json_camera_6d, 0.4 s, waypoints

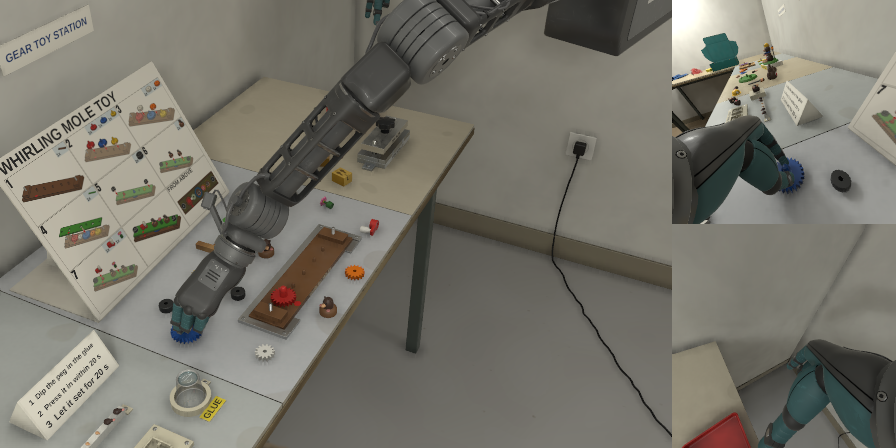R 88 -503 1798, -21 91 36, -14 -39 91, 72, tips 15 -12 123, 16 105 124, 6 44 75, -10 40 66. L -239 157 1189, -32 67 67, 43 -53 73, 1, tips 15 -36 124, 16 -61 125, 7 -44 68, -10 -41 60. Base. Camera 862, 1 -80 -59
{"right": {"position": [0.088, -0.503, 1.798], "rotation": [-0.968, -0.144, -0.208, -0.137, -0.394, 0.909], "gripper": 0.072, "thumb": [0.015, -0.012, 0.123], "index": [0.016, 0.105, 0.124], "middle": [0.006, 0.044, 0.075], "ring": [-0.010, 0.040, 0.066]}, "left": {"position": [-0.239, 0.157, 1.189], "rotation": [-0.844, -0.523, 0.121, 0.433, -0.529, 0.730], "gripper": 0.001, "thumb": [0.015, -0.036, 0.124], "index": [0.016, -0.061, 0.125], "middle": [0.007, -0.044, 0.068], "ring": [-0.010, -0.041, 0.060]}, "base": [0.000, 0.000, 0.000]}

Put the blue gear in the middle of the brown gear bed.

{"right": {"position": [0.088, -0.503, 1.798], "rotation": [-0.968, -0.144, -0.208, -0.137, -0.393, 0.909], "gripper": 0.072, "thumb": [0.015, -0.012, 0.123], "index": [0.016, 0.106, 0.124], "middle": [0.006, 0.044, 0.075], "ring": [-0.010, 0.040, 0.066]}, "left": {"position": [-0.228, 0.126, 1.176], "rotation": [-0.848, -0.518, 0.116, 0.424, -0.530, 0.735], "gripper": 0.000, "thumb": [0.015, -0.040, 0.122], "index": [0.016, -0.056, 0.124], "middle": [0.007, -0.044, 0.067], "ring": [-0.010, -0.041, 0.059]}, "base": [0.000, 0.000, 0.000]}
